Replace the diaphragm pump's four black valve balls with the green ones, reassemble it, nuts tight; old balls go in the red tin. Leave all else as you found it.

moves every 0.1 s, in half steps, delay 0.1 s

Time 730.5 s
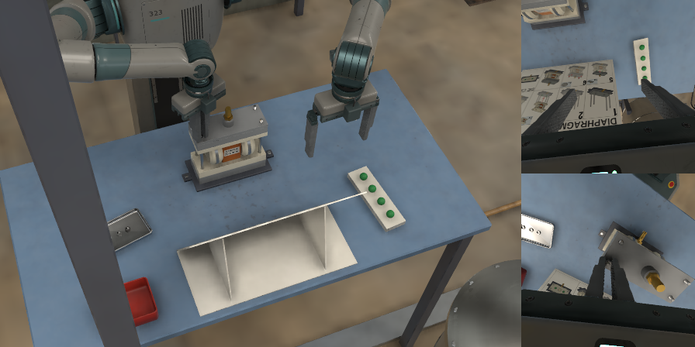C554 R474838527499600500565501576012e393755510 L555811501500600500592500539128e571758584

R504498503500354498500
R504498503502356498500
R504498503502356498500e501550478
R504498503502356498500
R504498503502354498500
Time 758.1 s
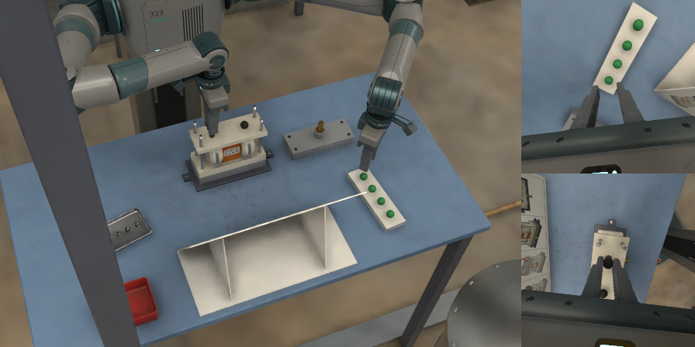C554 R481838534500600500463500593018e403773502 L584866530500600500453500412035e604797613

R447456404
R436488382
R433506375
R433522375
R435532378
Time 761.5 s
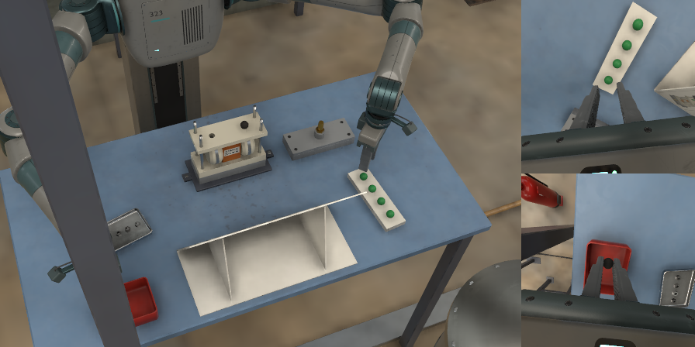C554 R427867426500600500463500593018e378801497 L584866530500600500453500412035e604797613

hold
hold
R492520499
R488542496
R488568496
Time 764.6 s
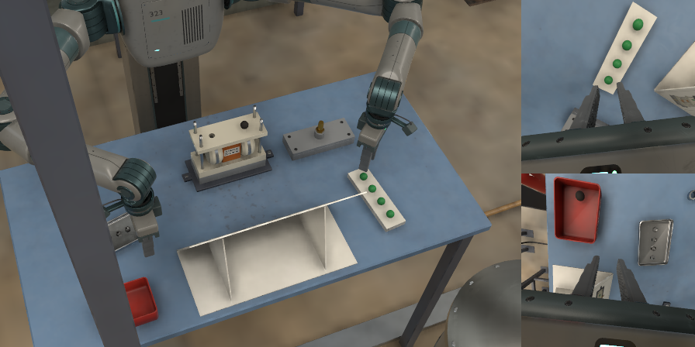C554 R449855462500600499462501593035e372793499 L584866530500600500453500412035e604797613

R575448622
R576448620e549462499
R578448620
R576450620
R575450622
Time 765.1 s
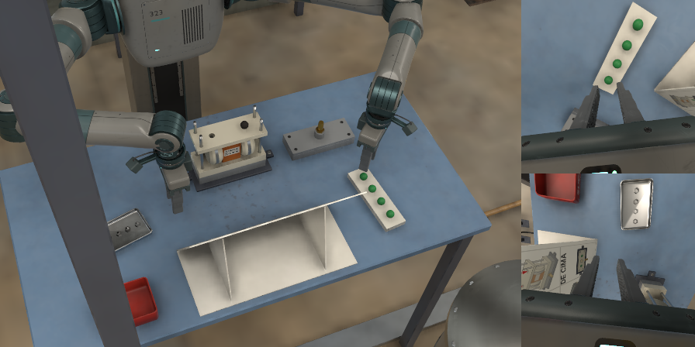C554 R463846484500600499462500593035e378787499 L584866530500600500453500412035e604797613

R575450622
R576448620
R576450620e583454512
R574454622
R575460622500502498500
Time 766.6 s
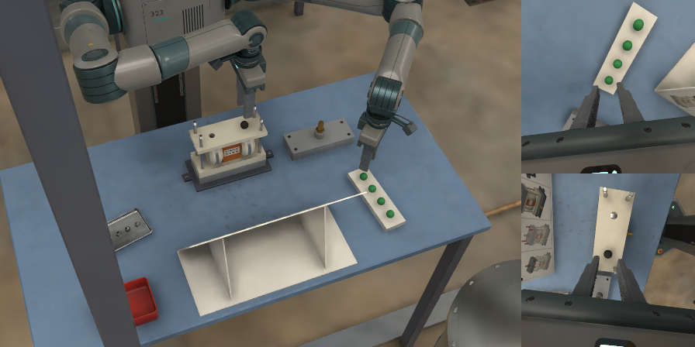C554 R502831544500600500463500593035e425767509 L584866530500600500453500412035e604797613

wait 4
R496500501
hold
hold
hold
R496518501
R496540501
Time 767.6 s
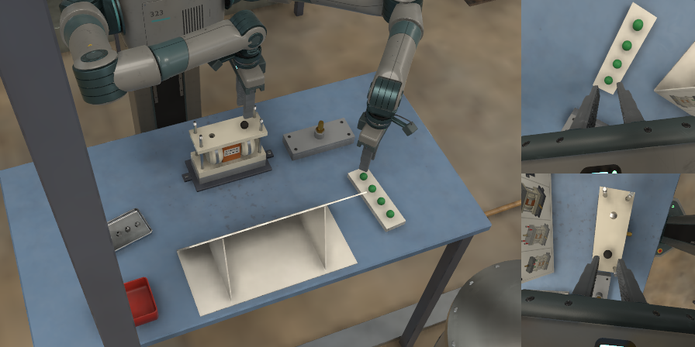C554 R502831544500600500463500593035e424767509 L584866530500600500453500412035e604797613

R496562499
R498570500
R498566502
R498552502
R498530502500500500500
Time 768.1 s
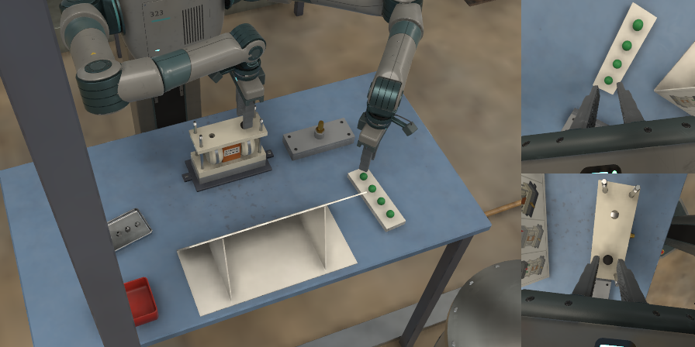C554 R502842544500600500463500593035e425773507 L584866530500600500453500412035e604797613

hold
hold
R496500501
R496500501500500500475
hold
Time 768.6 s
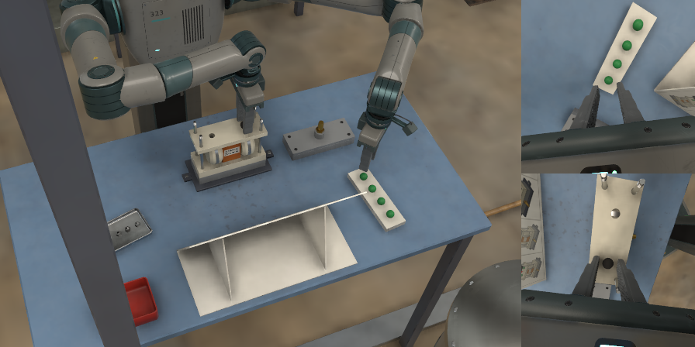C554 R502846544500600500463500593035e426776506 L584866530500600500453500412035e604797613

R498498502
hold
hold
hold
R496470501
R494442499
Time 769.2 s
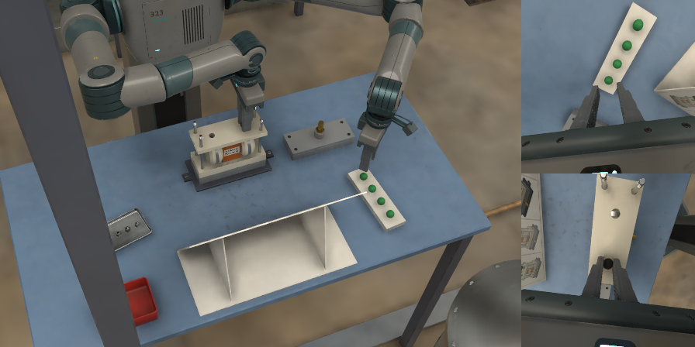C554 R502846544500600500463500593018e426775506 L584866530500600500453500412035e604797613

R486412488
R470404469
R446424442
R423456414e406494478
R408486398e391514472
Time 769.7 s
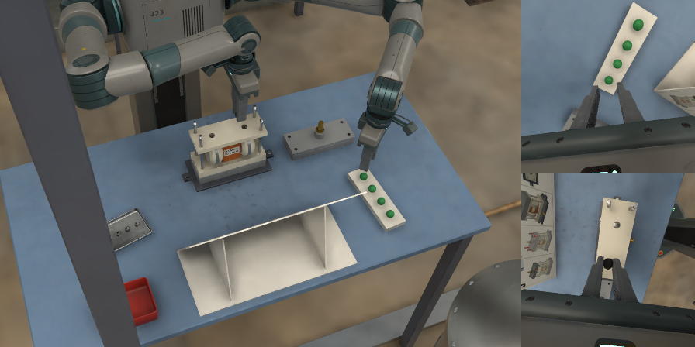C554 R495831536500600500463500593018e416769506 L584866530500600500453500412035e604797613

R402502391e387522474
R402516391
R404526391
R406536392
R409540390
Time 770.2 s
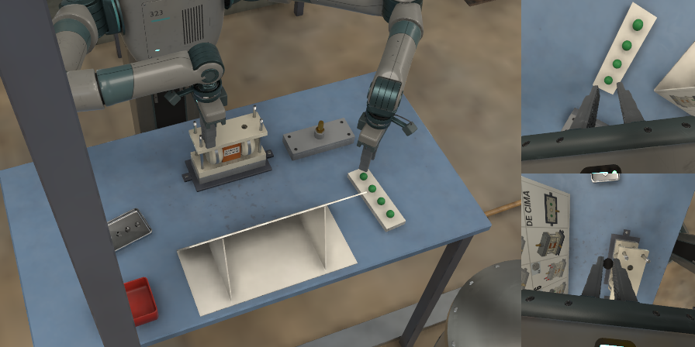C554 R478833516500600500463500593018e397773502 L584866530500600500453500412035e604797613

R411544390
R411546388
R413546391
R415546389498498500500e429540502
R417546387
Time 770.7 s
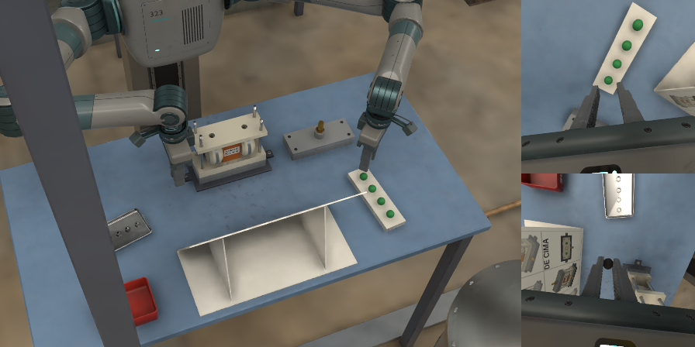C554 R461842493500600501463499593018e378784500 L584866530500600500453500412035e604797613

R419546385
R421548386
R424548384
R428548381
R435546378
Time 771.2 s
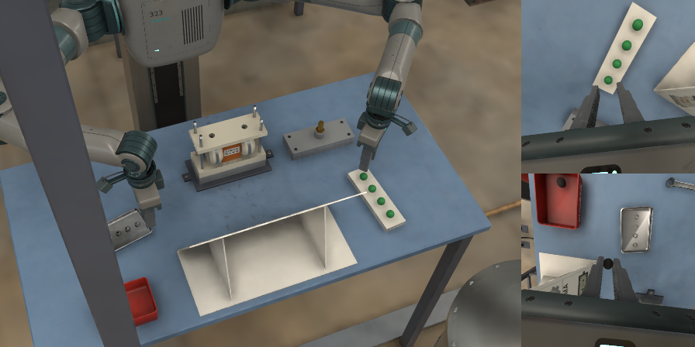C554 R445852469500600501462500593018e366792500 L584866530500600500453500412035e604797613

R443546375
R450544372
R460542371
R467540374
R476536387
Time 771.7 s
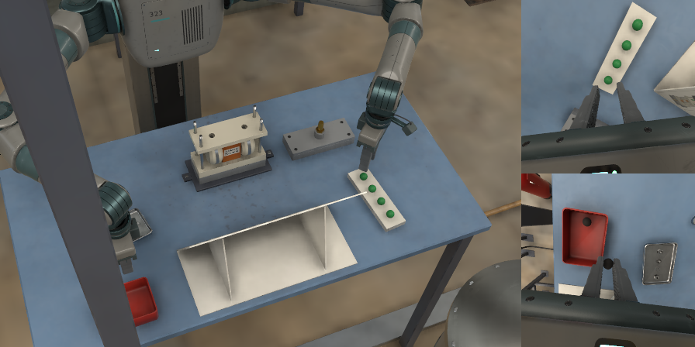C554 R434862443500600501462499593018e368798499 L584866529500600500453500412035e604797613

R481530406
R488518440
hold
hold
hold
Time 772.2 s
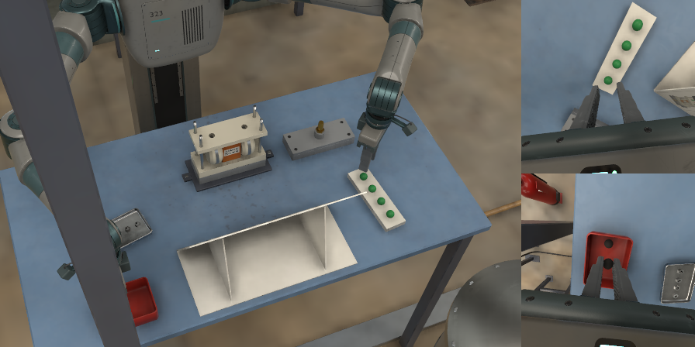C554 R431867428500600500462500593018e379802497 L584866529500600500453500412035e604797613

R502496502500500500500
hold
hold
hold
R500520502
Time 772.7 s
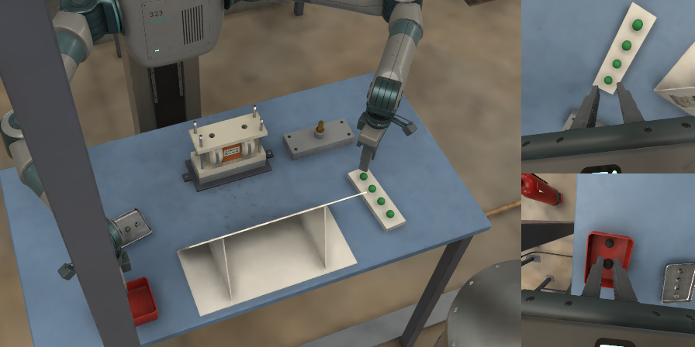C554 R431867428500600500462500593018e380802497 L584866529500600500453500412035e604797613

R502542502
R502568502
R502576502
R499570504
R497554504
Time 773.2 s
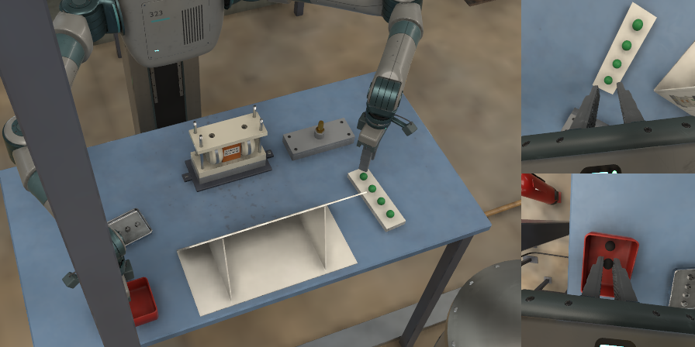C554 R432877428500600500462500593018e380806496 L584866529500600500453500412035e604797613

R497532504e508512497
hold
hold
hold
R500498502
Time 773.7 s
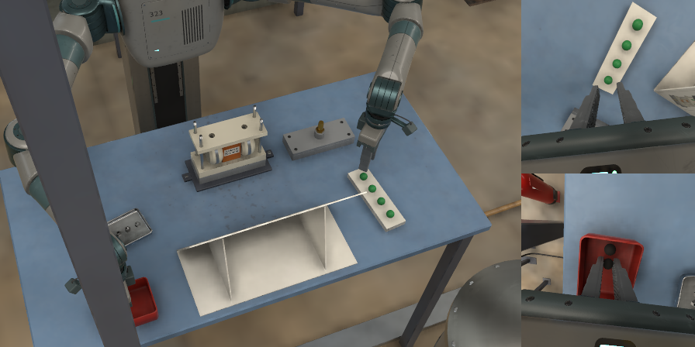C554 R432883428500600500462500593018e380809496 L584866530500600500453500412035e604797613

hold
R500498502500500500513
hold
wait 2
R497484504
R499456504
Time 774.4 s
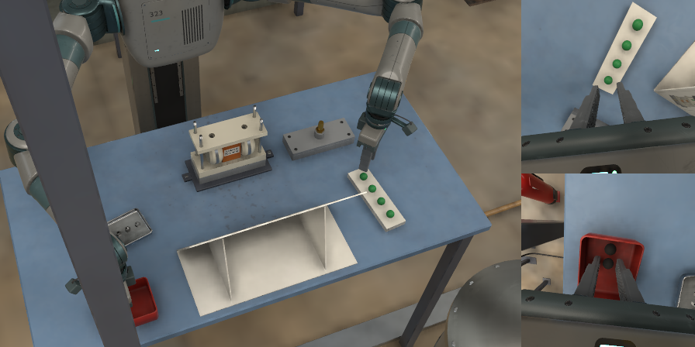C554 R432883428500600500462500593031e380809496 L584866530500600500453500412035e604797613

R501430522
R505416553
R508418588
R512426615
R518436628500500500540
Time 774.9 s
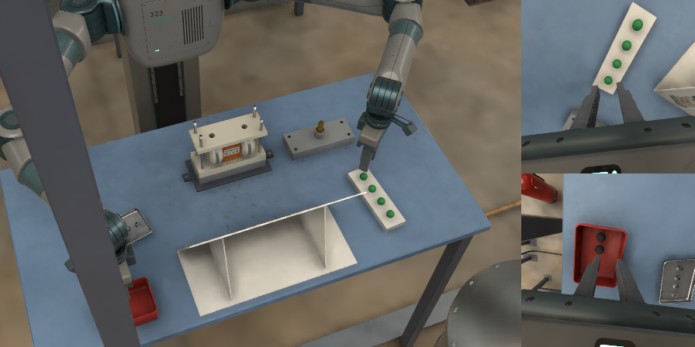C554 R433870436500600499462501593031e374803497 L584866530500600500453500412035e604797613

R525442635502500500540
R537442635502500500540
R546442634504500501528
R556442629
R561442626
